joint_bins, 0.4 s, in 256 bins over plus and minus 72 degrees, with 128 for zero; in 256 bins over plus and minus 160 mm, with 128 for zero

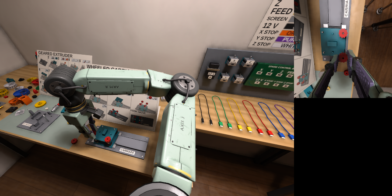R joints 8 101 -72 122 -71 99 -155, 445 313 101, 0 -1 -100, -100 -5 0, 22. Torso joints 603. Base. Camera 238 21 521, 73 18 -65, 24 -97 0

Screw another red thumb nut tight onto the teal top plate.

128 126 126 129 125 127 127 35 128 128 128 128
